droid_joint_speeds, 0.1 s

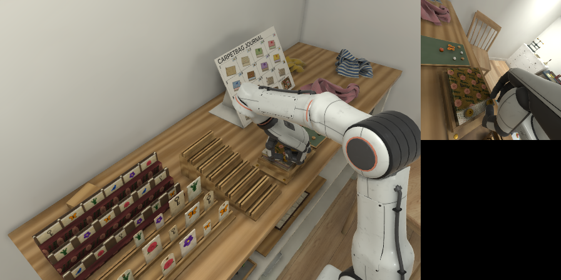R joints 20 11 102 -65 107 93, 442 -268 866, -1 1 -100, -76 -65 0, 8, tips 24 45 154, 25 89 157, 9 61 105, -14 57 92, -31 56 84. Torso joints 326. Base. Camera 92 474 1634, 52 -56 -65, -75 -66 -3

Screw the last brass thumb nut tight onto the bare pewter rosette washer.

[0.02, -0.73, 0.82, 0.15, -1.53, -0.86, 0.94, 0.000, 0.000, 0.000, 0.000, 0.000, 0.000, 0.000, 0.000, 0.000, 0.000, 0.000, 0.000, 0.000, 0.000, 0.000, 0.000, 0.000, 0.000, 0.00]
